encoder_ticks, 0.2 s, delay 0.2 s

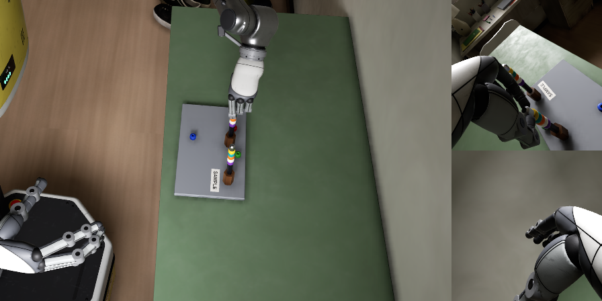R joints -8 37 66 130 -80 68 -107, 362 -418 558, 54 84 7, 84 -54 -4, 104, tips 9 -10 133, 25 112 135, 7 113 135, -11 113 131. L joints 61 56 -71 100 105 -52 -49, 601 159 151, 0 0 -100, 7 100 0, 4, tips 17 -37 122, 19 -65 125, 7 -49 67, -11 -46 60. Torso joints 828. Base. Camera 586 -930 1444, 0 60 -80, 99 11 9
1952,2465,2794,3524,1136,2820,831,104,9,-10,133,25,112,135,7,113,135,-11,113,131,2744,2681,1243,3189,3243,1456,1486,4,17,-37,122,19,-65,125,7,-49,67,-11,-46,60,828,0,0,2048

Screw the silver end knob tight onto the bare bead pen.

1952,2464,2794,3524,1136,2820,831,104,9,-10,133,25,112,135,7,113,135,-11,113,131,2744,2681,1243,3189,3243,1456,1487,12,16,-31,122,18,-72,124,7,-47,77,-11,-45,68,828,0,0,2048
